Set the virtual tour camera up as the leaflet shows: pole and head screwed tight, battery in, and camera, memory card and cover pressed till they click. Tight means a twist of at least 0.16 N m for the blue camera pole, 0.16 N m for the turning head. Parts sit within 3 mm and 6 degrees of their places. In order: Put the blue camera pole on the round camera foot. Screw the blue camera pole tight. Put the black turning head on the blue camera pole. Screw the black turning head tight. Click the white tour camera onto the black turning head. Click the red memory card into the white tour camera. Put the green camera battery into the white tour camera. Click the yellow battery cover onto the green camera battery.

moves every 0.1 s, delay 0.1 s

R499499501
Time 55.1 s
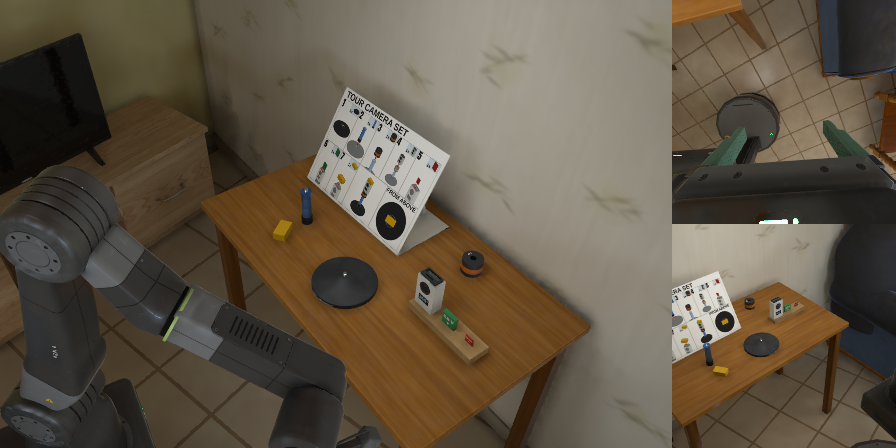C542 R490729339500600500549500413110e421617372

B504500500
B513501500
B526503500
B539504500
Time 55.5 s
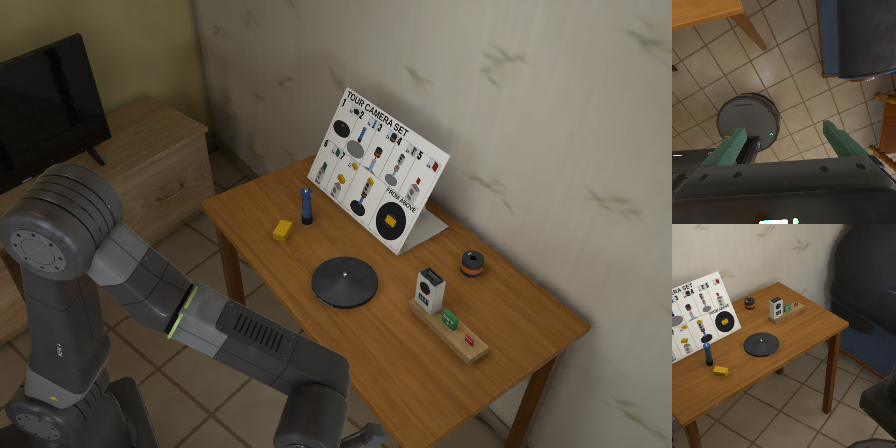C542 R492728341500600500549500413110e423617374

B549504500
B556505500
B560506500
B561506499
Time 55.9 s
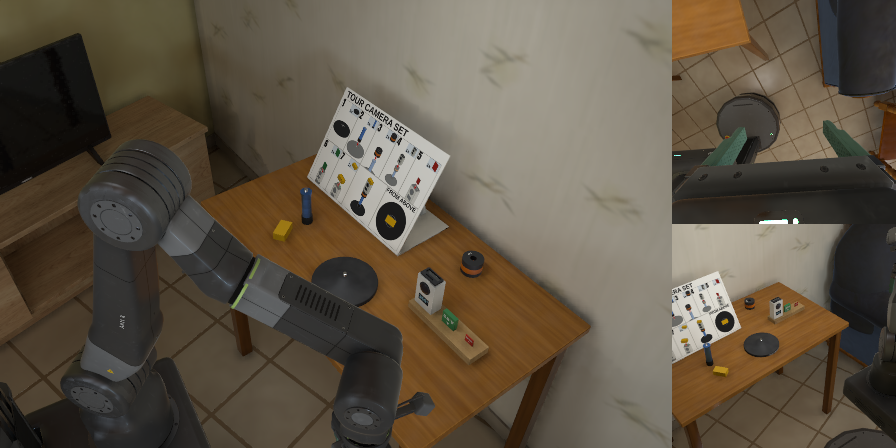C542 R511729354500600500549500413110e440617385

B560505499
R499500500 B555505500
B548505500
B538504500
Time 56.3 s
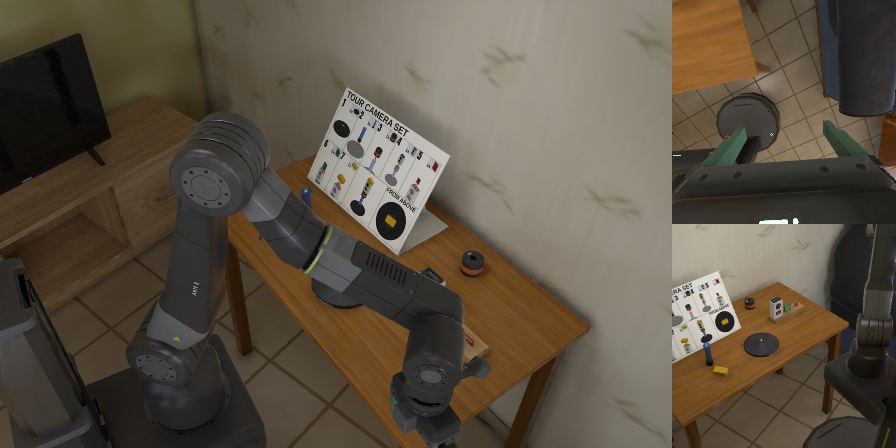C542 R533729368500600500548500412110e462617400

B526502500
B513501500
hold
hold
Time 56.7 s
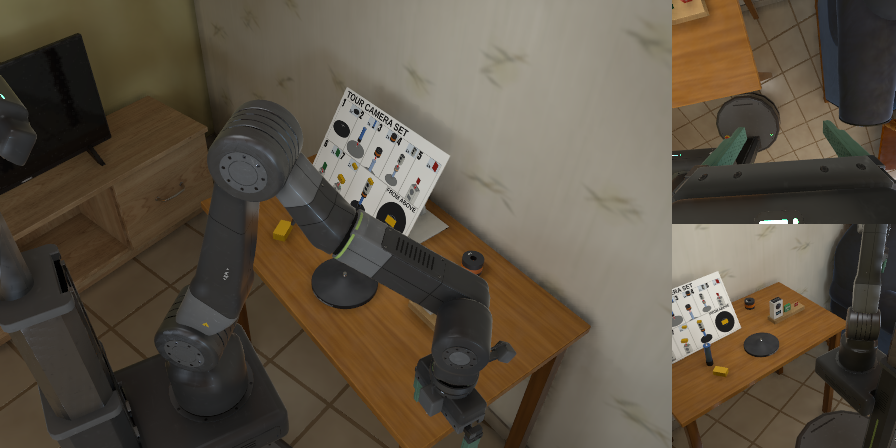C542 R541729374500600500548500412110e472617407

hold
hold
hold
hold
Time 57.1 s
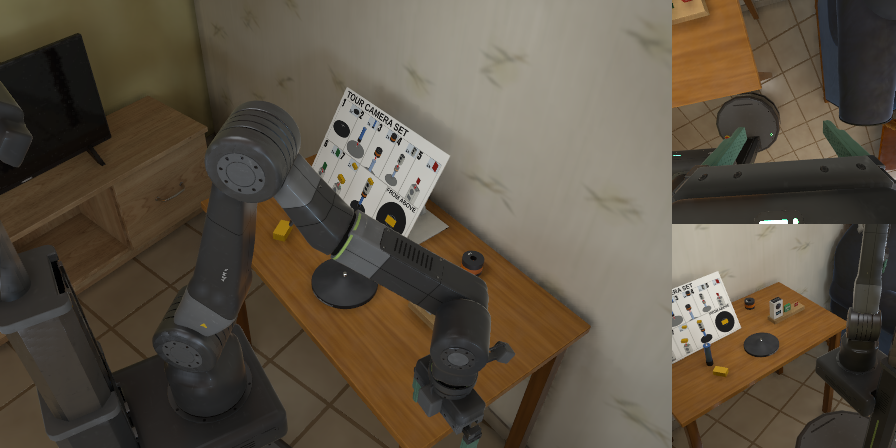C542 R540729373500600500548500412110e472617407

R498498503500499500497
R495494512500495500500
R492490524500491500493
R487491540500486499500
R483494552500482499488
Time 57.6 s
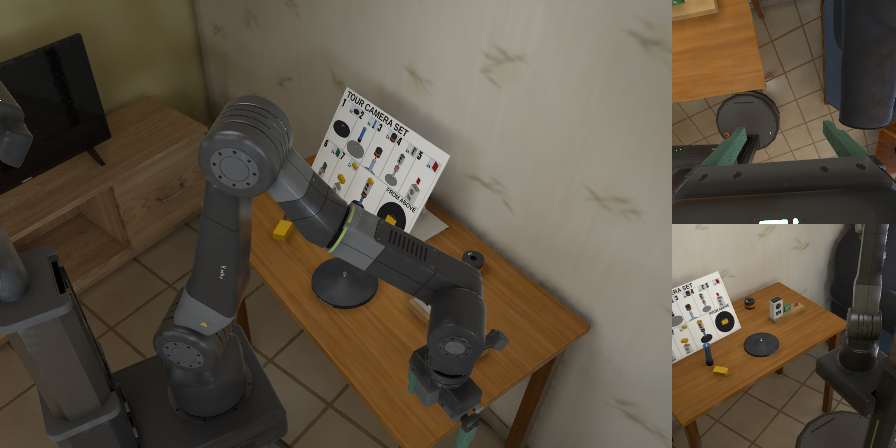C542 R539727379500600500555500416110e468616409

R481497557500480500500
R481499558500480501495
R481500558500480500500
R481501558501479500495
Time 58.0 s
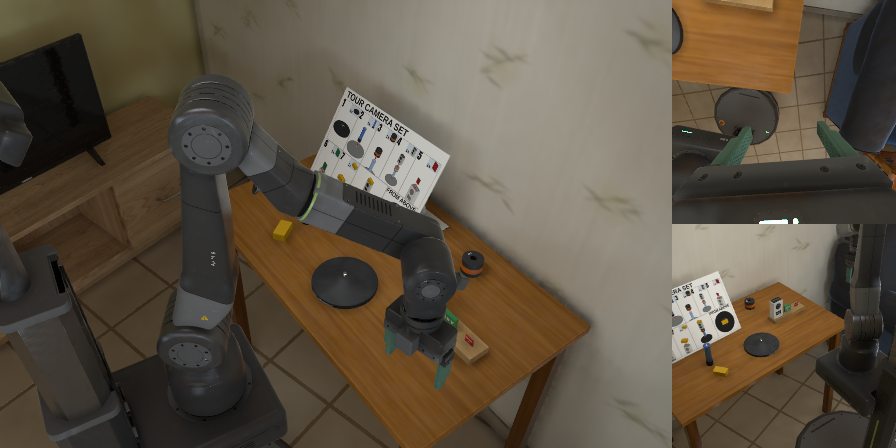C542 R531725402500600499576500435093e457613416

R481502558501479500500
R482503558501480500495
R482503558501480500500
R482503558501480500495
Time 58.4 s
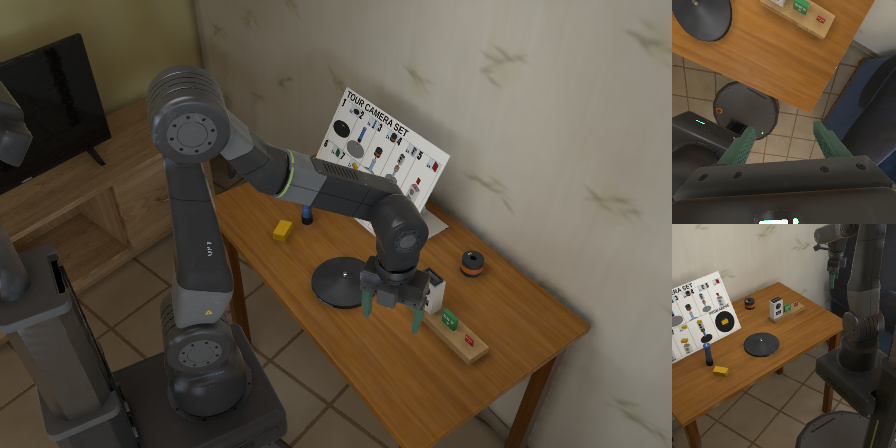C542 R523726428500600499592499462083e449612420

R481504557501480501500
R481505557501480501495
R482505558501479500500
R482506558501479500495
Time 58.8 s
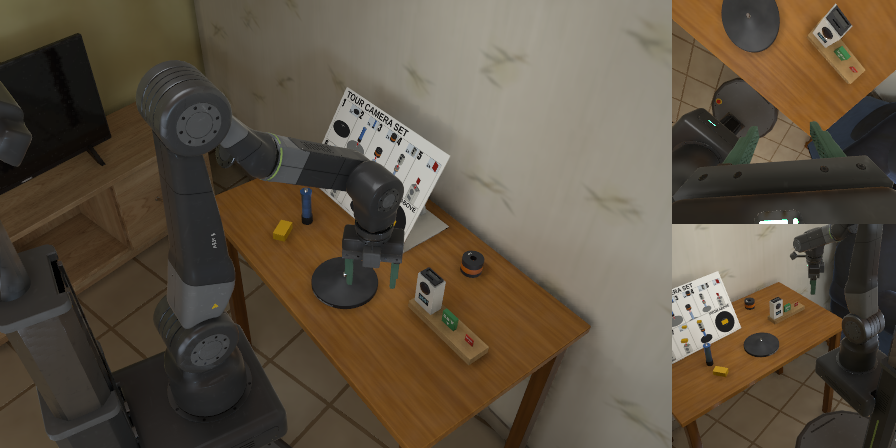C542 R514728453500600499600500492073e448612424

R482506558501480501500
R482506558501480501495
R482507558501480500500
R482508558501480500496
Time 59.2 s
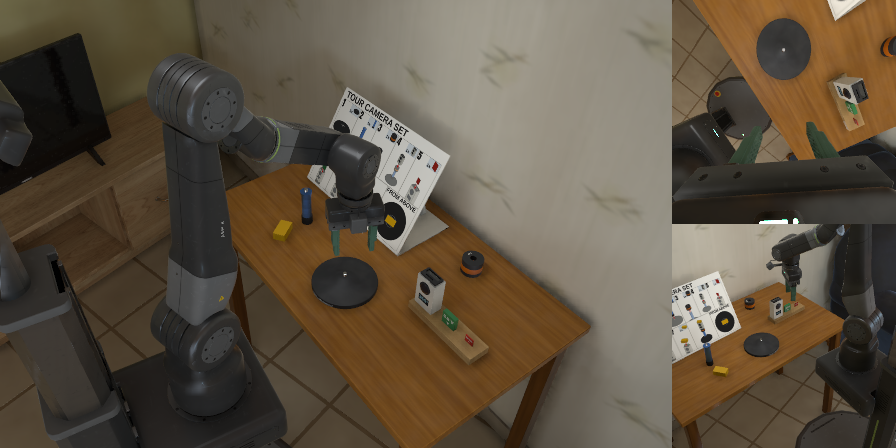C542 R506730478500600499597500523063e450613433

R482508558501479500500
R483508557501479500500
R483509557501480501500
R482510557501480501500
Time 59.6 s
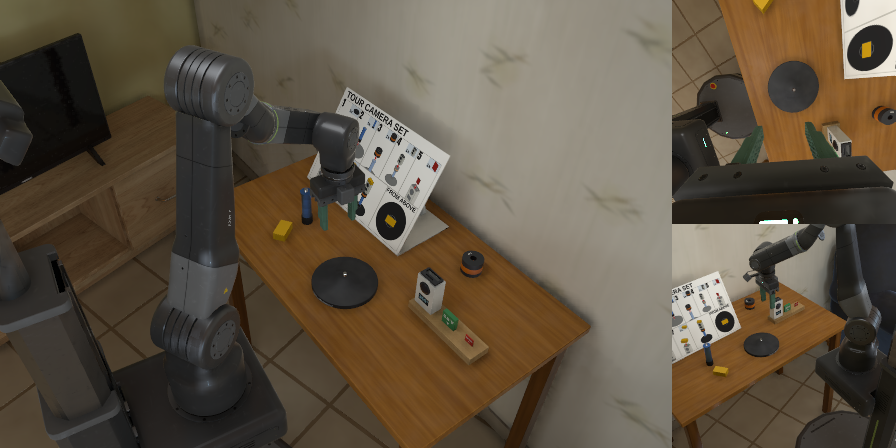C542 R498734503501600499585500552059e452617448

R482510557501480500500
R482511557501480500500
R483513557501480500500
R483514556501479500500
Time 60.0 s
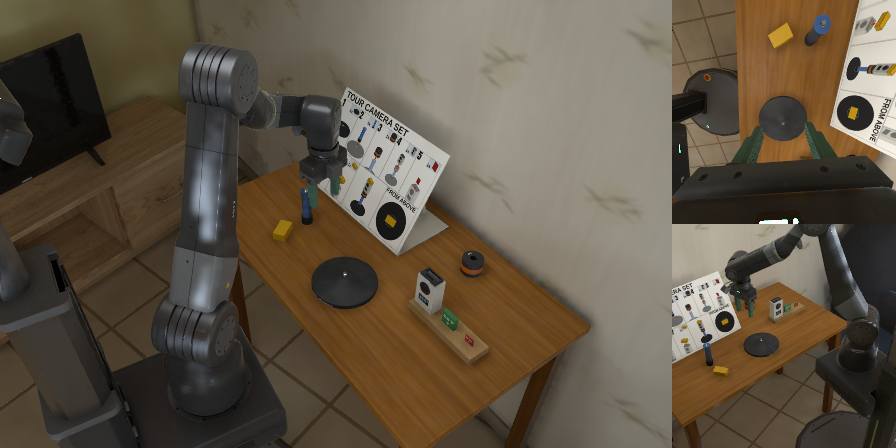C542 R490738528500600499566500575059e452624465

R483515555500479500500
R483517554500480500500
R483522552501480501500
R485525548501481501500
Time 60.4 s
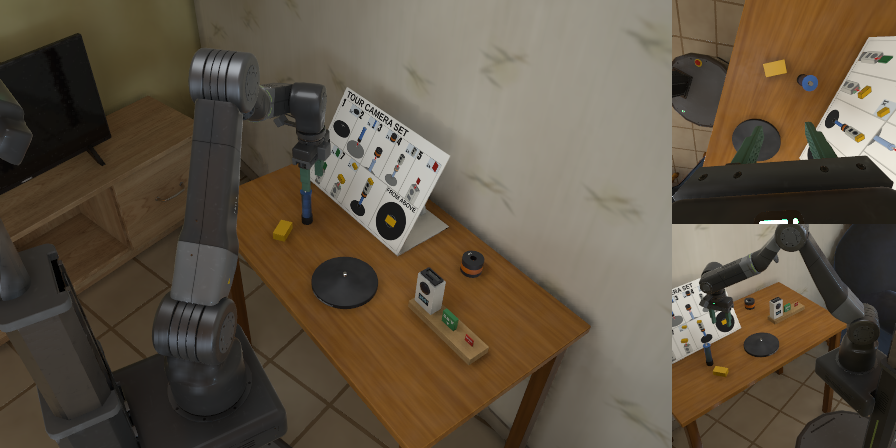C542 R482745553501600499539501592059e450635483

R490528533501485500500
R495527518501490500500
R498516507501495500500
R499505502
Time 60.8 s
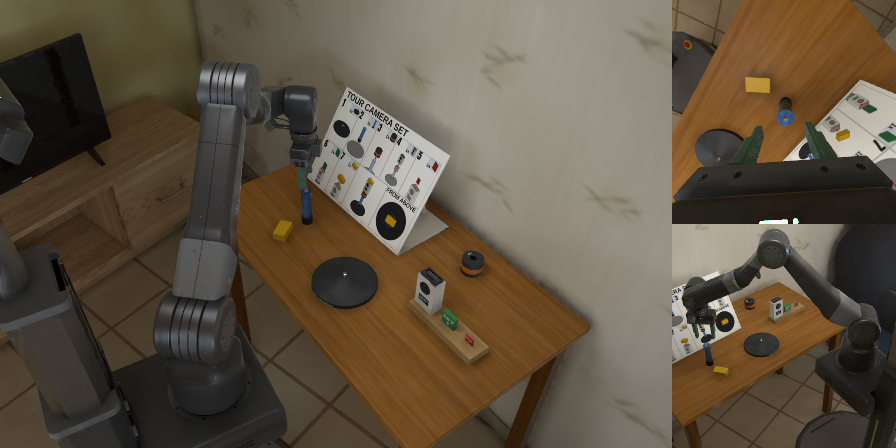C542 R477757568500600499517501599059e449648496

R499500499
hold
hold
hold
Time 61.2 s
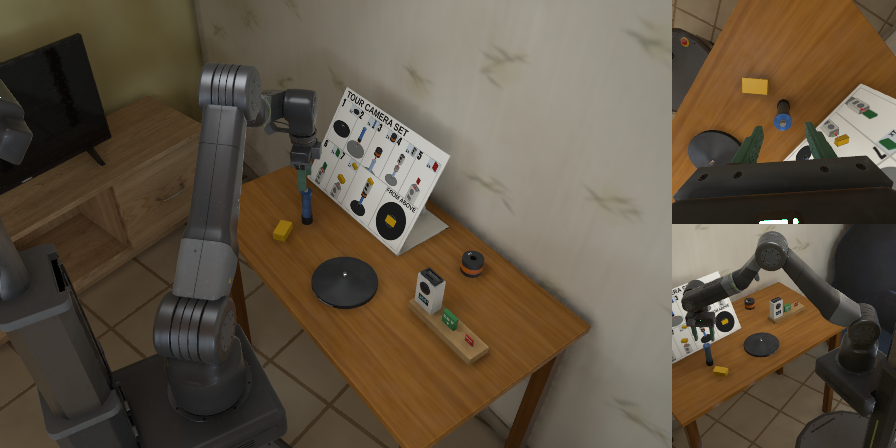C542 R477759569500600499516500599059e449649497

hold
hold
R500498498
hold
R500498498
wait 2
R500514498
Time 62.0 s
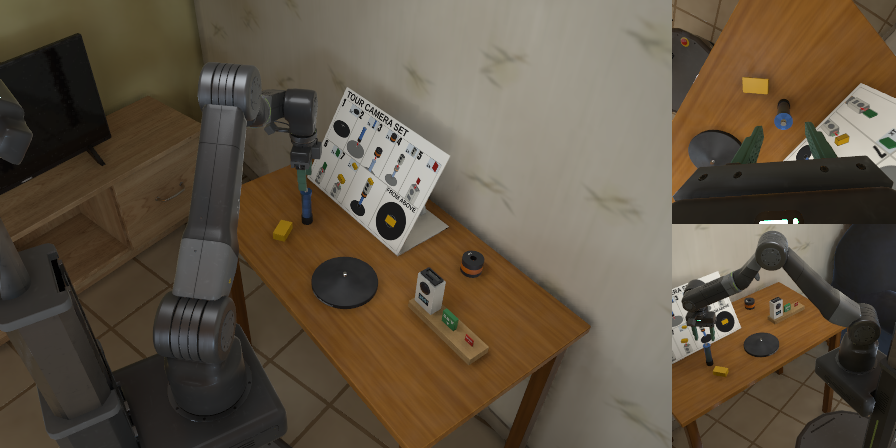C542 R477759568500600500516500599059e449648496

R500529498501500500485
R500531498
R500524498
R500515498
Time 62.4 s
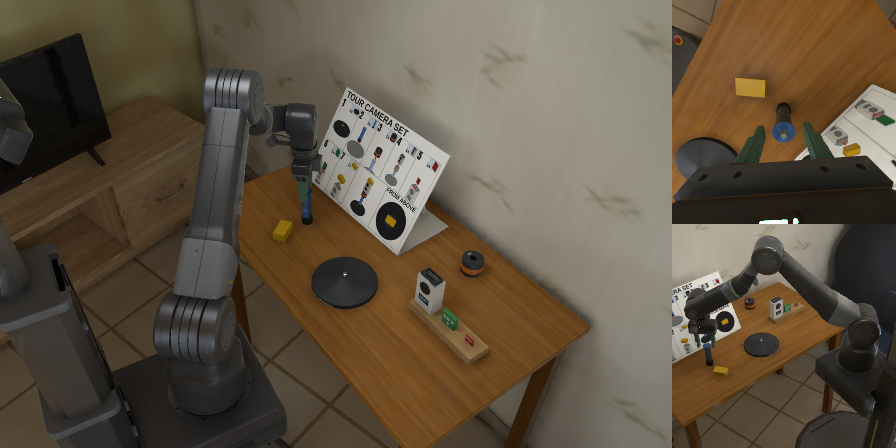C542 R477770568500600500516500599044e450653500

R499506499
R499501499
hold
R500499499500500500460
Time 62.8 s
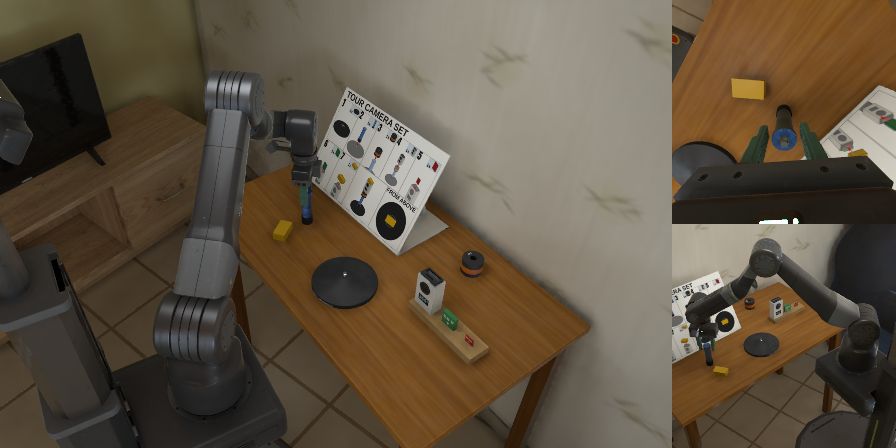C542 R477773568500600500516500599044e450655502

R500499499500500500460
R500499499500500500460
hold
R500499499500500500462
hold
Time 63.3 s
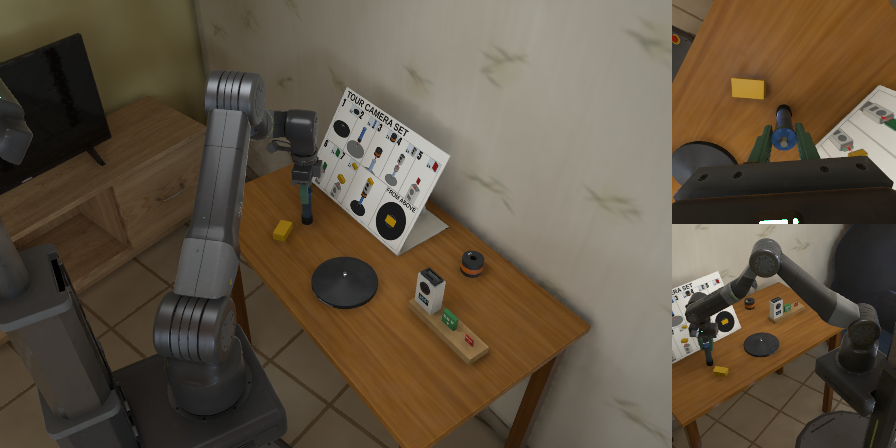C542 R477773568500600500516500599031e450655502

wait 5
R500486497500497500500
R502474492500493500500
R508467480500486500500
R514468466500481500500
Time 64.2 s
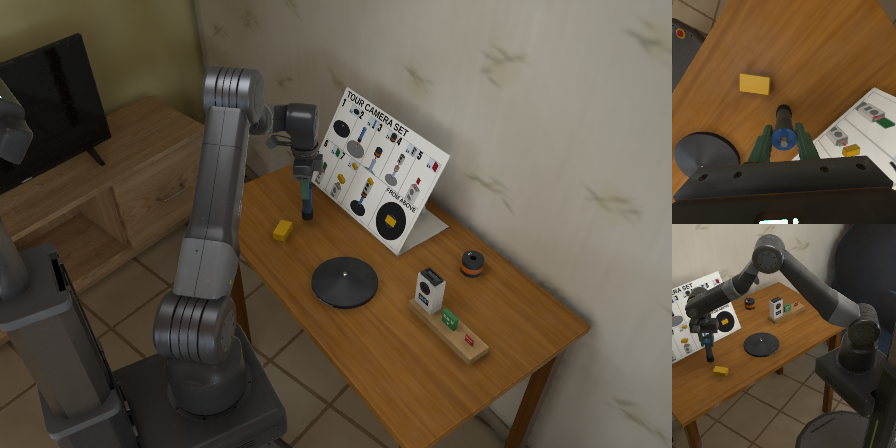C542 R478766566500600500508500600031e450652499

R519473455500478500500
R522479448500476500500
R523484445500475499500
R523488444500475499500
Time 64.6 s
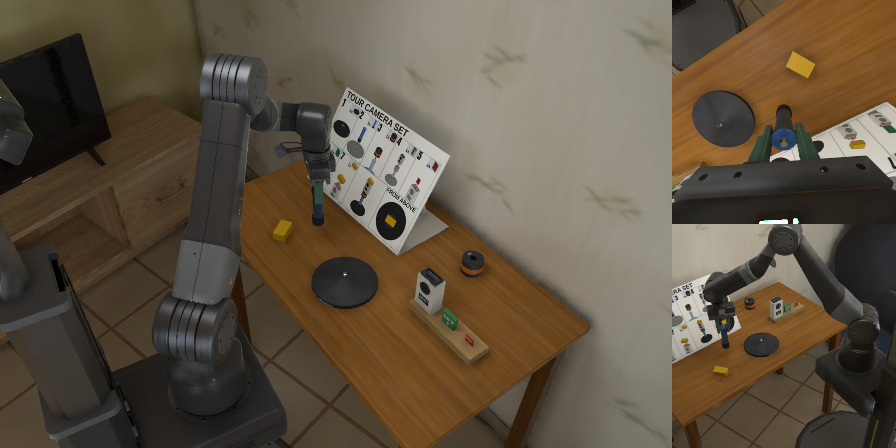C542 R487755546500600500473500596031e453638485

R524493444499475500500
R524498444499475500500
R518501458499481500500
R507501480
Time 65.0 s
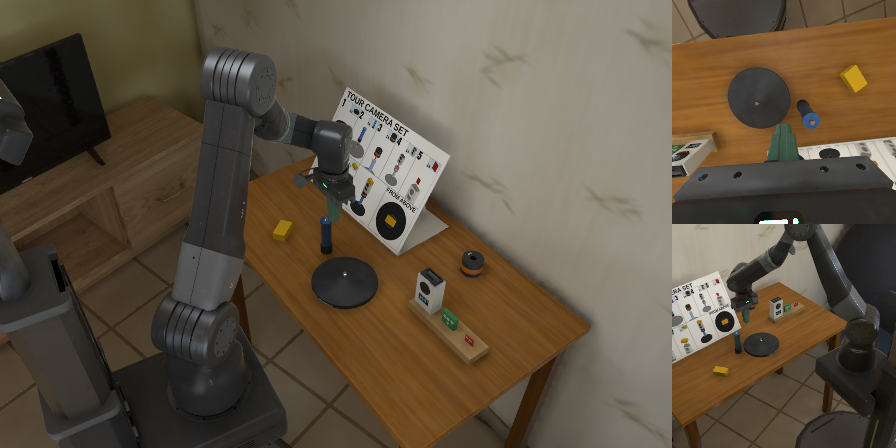C542 R497753522500600500440500580000e458629471

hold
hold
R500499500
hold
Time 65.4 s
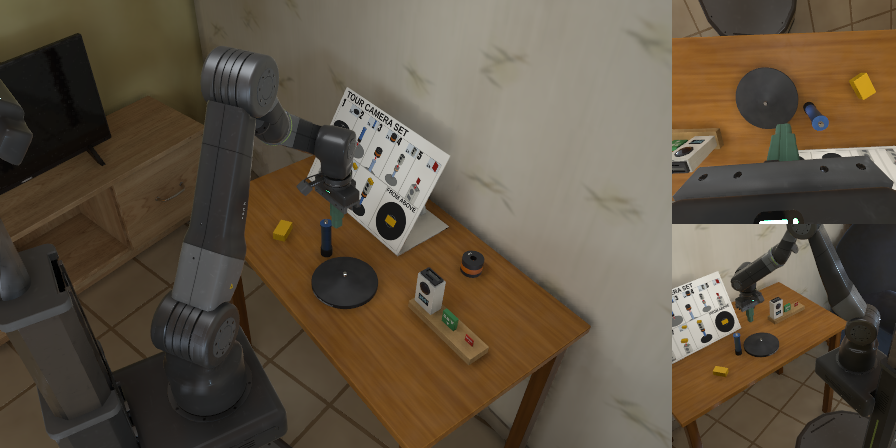C542 R498754520500600500437500578000e459628469

R499499499500500500540
R496500506500499500540
R493501516501498500540
R489505525501497500540
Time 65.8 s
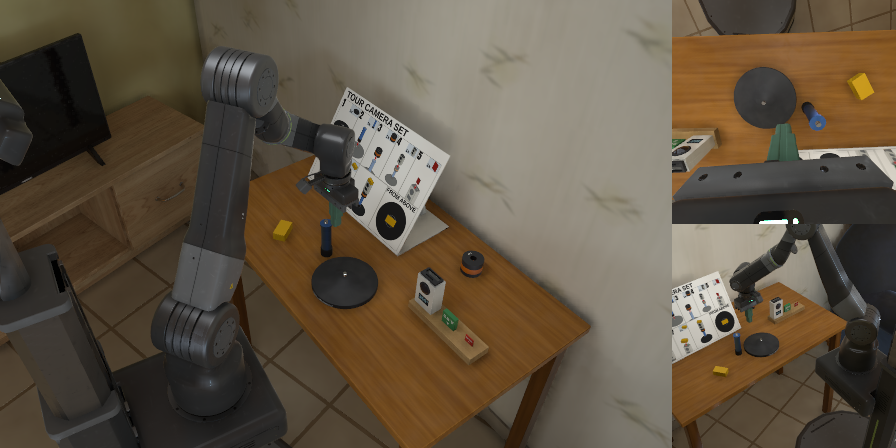C542 R497754522500600499436500577001e459628470

R487509529500497500540
R488513526500497500524
R491514520
R495510511501499500500
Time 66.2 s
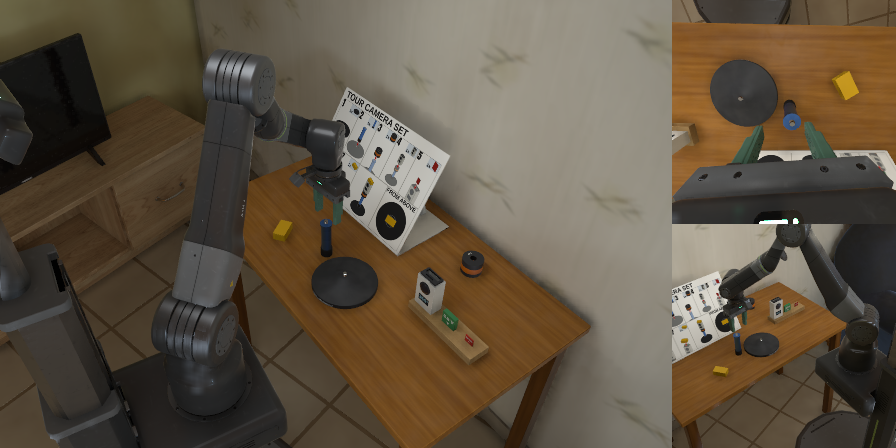C542 R492759534500600499433500574058e457633478

R498504504
hold
hold
R499512499
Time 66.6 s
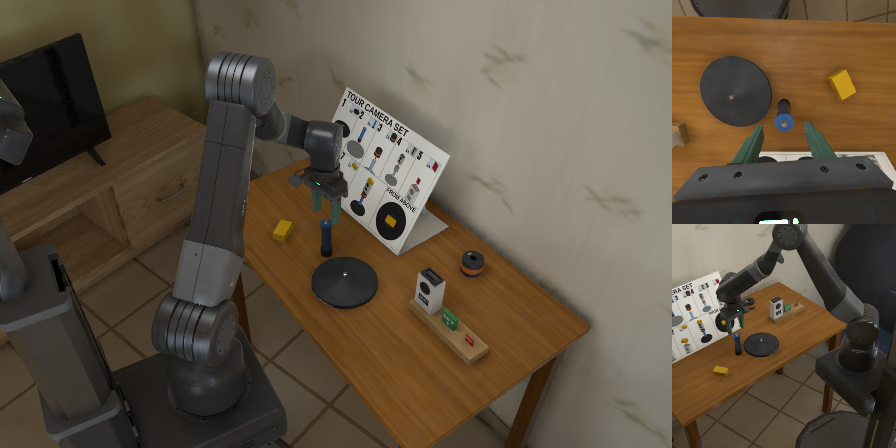C542 R491761536500600500433500574058e457636481

R499525499500500500486
R499527499
R500521498
R500512498
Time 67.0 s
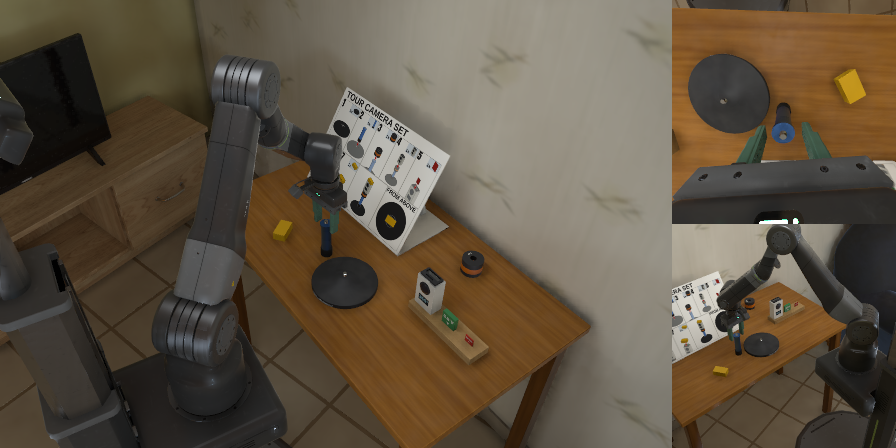C542 R491770536500600500433500574043e458640486

R500505499
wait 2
R499499499500500500460
R499499499500500500460
R500499499500500500460
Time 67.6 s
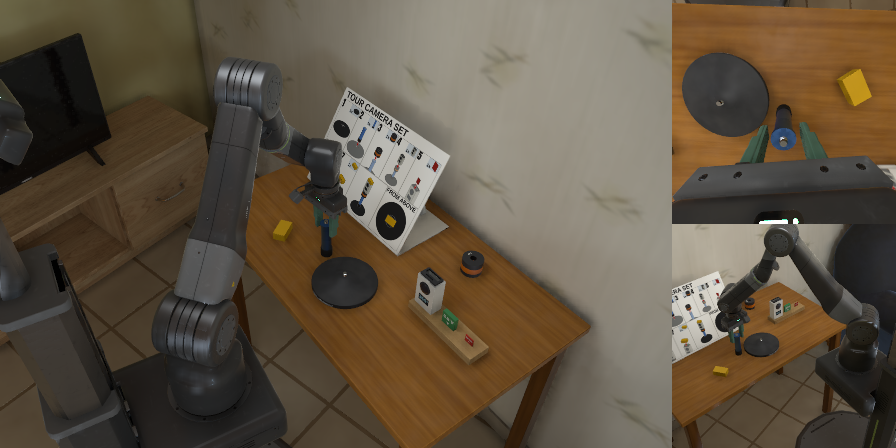C542 R491773536500600500433500574044e459642488

hold
hold
hold
R499500498501500500468
hold
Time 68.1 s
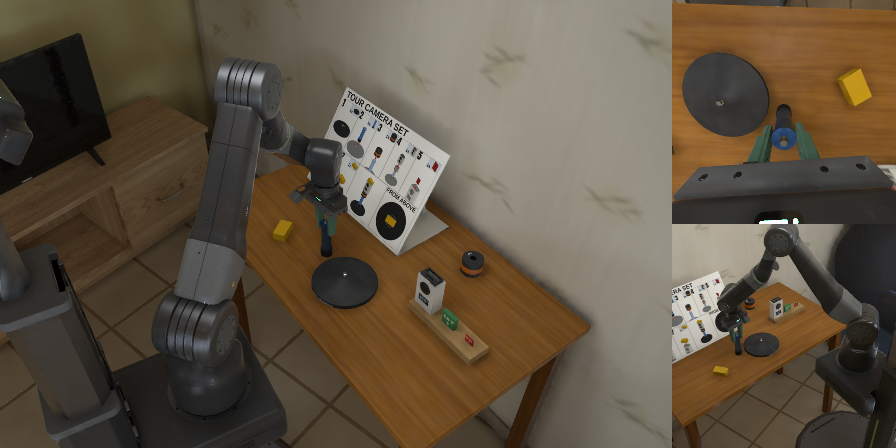C542 R491773536500600500433500574031e459642488

R500500499500500500500
hold
hold
hold
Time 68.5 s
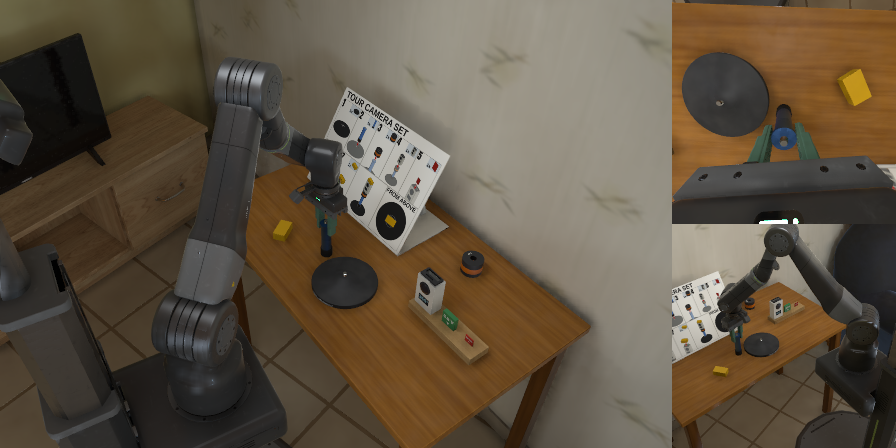C542 R491773536500600500433500574031e459642488

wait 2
R500486498500499500500
R501473495500498500500
R505463485500497499500
R510461474500496500500
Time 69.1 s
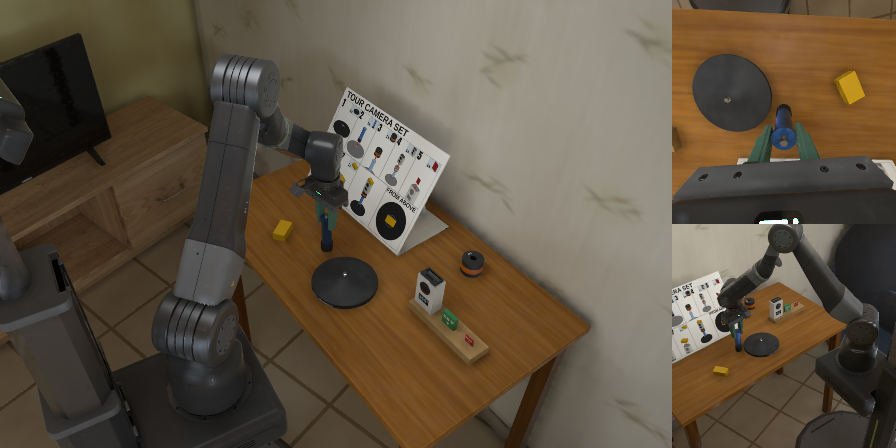C542 R492766535500600500431500573031e458639484

R516467462500496500500
R520478455500495500500
R518492457500495500500
R515504463499496500500
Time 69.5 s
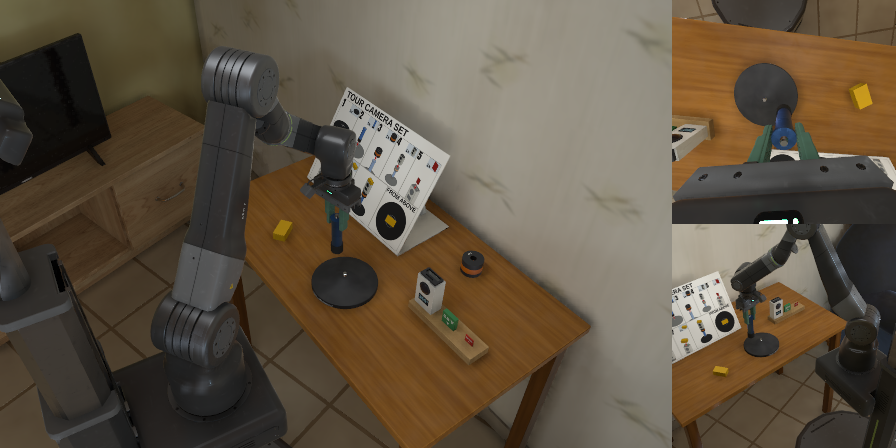C542 R499753518500600501426499567031e459628470

R510514476
R505518489500498500500
R501514496
R500505498
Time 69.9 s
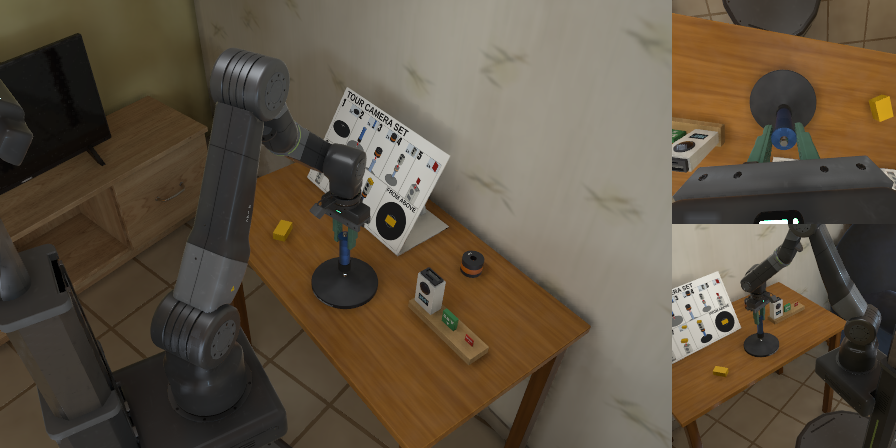C542 R503760510500600500424500565031e463628468

hold
hold
hold
R500502499
R500506498
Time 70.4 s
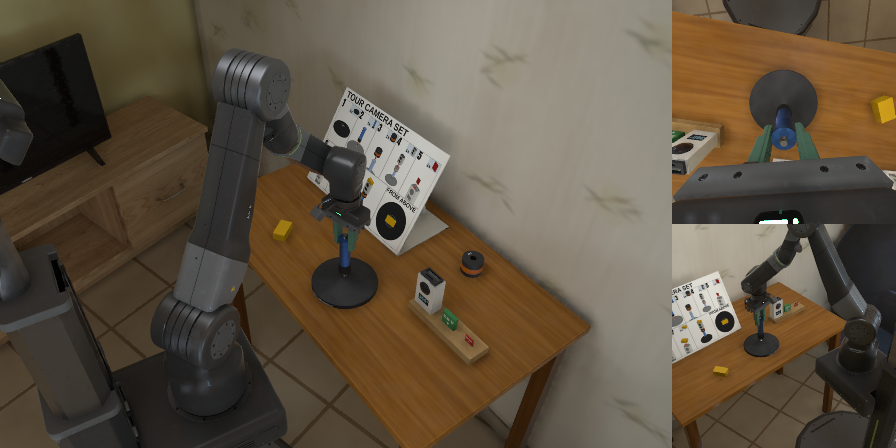C542 R503761510500600500424500565031e464629468

R500506498
R499505499
R499503499
R500502499
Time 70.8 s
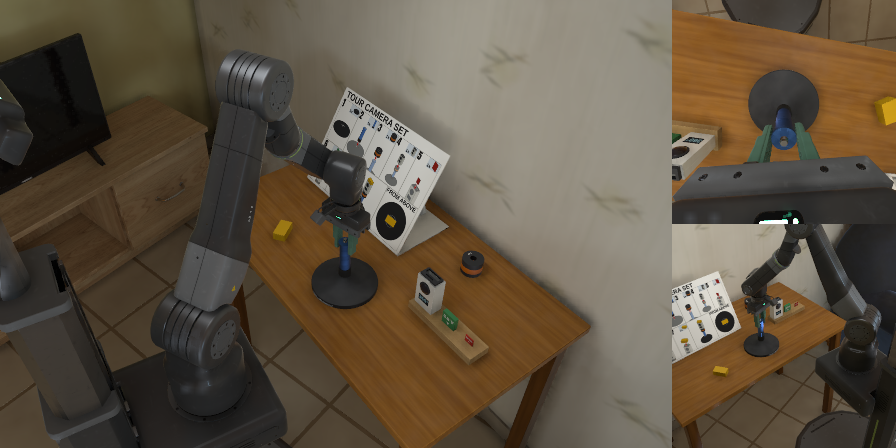C542 R503764509500600500424500565031e465630470

hold
hold
R499500499500525500500
R499499499500550500500
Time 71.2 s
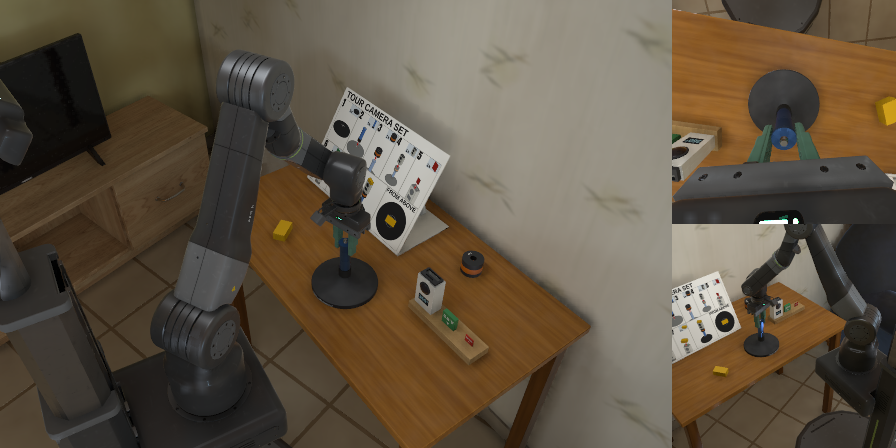C542 R503764509500600500427500568031e465630470

R499499499500558500500
R500499499500559500500
R500499499500559500500
R500499499500559500500
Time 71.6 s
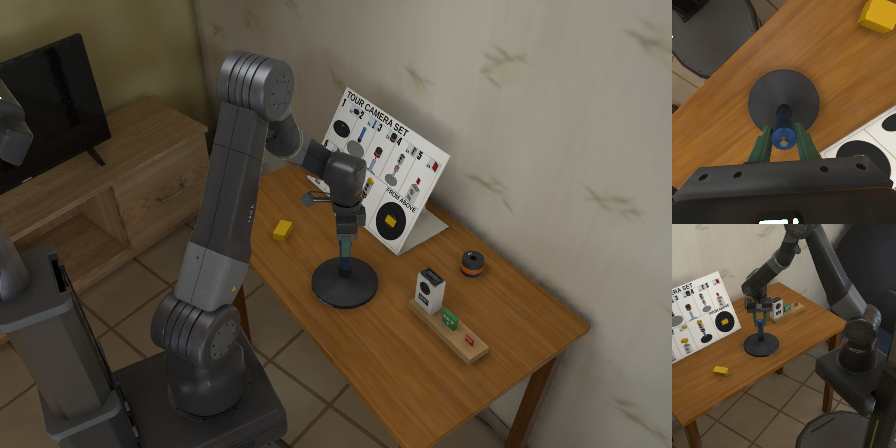C542 R503764509500600500507500600031e465630470

R500499499500559500500
R500499499500559500500
R500499499500558500500
R500499499500558500500
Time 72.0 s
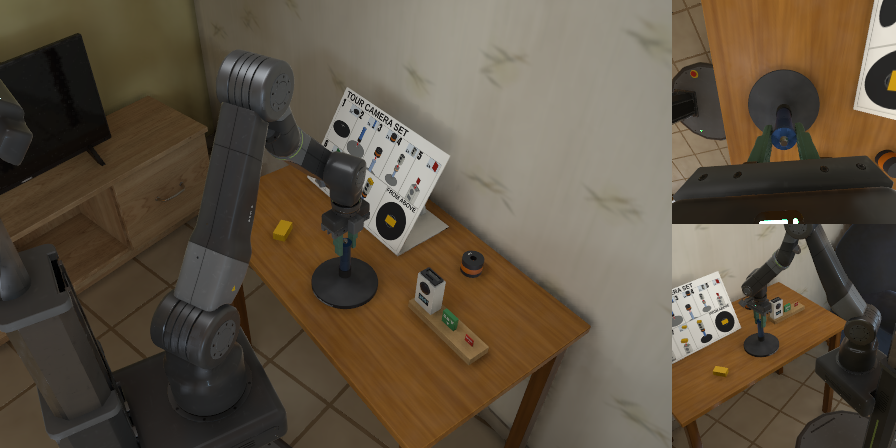C542 R503764509500600500582500557031e465630470

R500499499500559500500
R500499499500559500500
R500499499500559500500
R500499499500559500500
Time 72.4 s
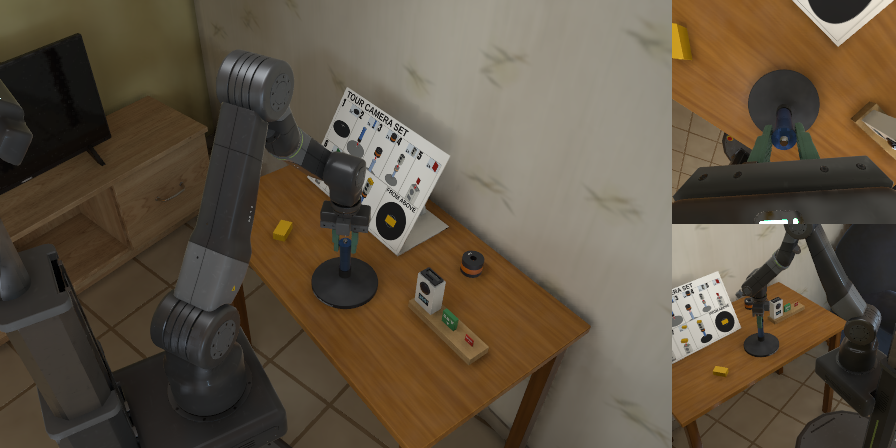C542 R503764509500600500596500472031e465630470

R500499499500559500500
R500499499500559500500
R500499499500559500500
R500499499500559500500
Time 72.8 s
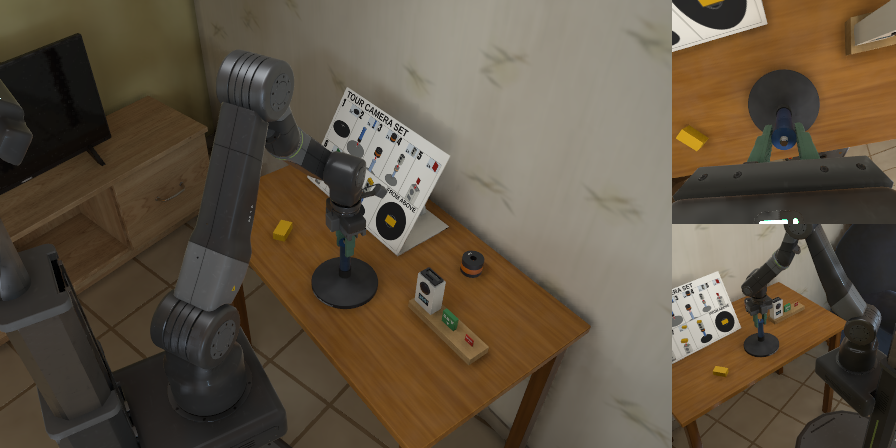C542 R503764509500600500538500407031e465630471

R500499498500558500500
R499499498500558500500
R499499499500559500500
R499499499500559500500
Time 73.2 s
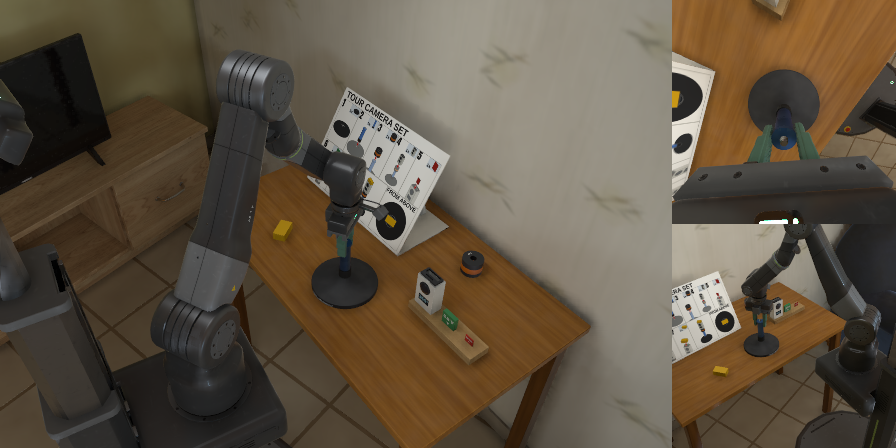C542 R503764509500600500452500413031e465630471

R499499499500559500500
R499499499500559500500
R499499499500559500500
R499499499500555500500
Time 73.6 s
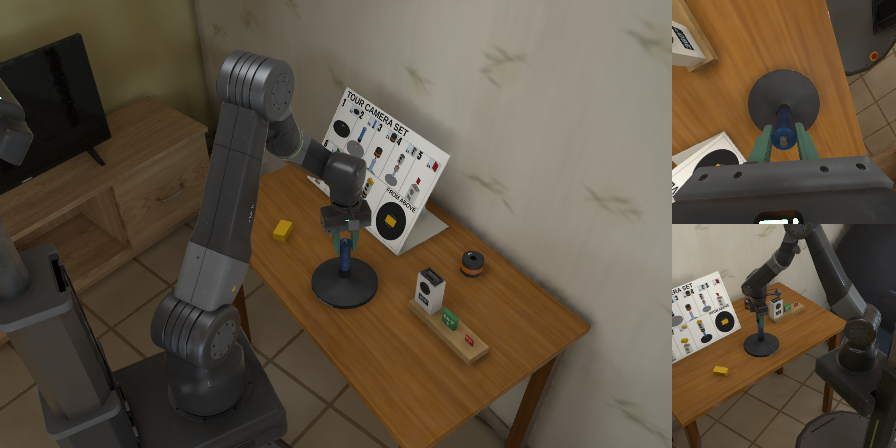C542 R503764509500600500401500484031e465631471

R499499499500534500500
hold
hold
R499499499500500500500
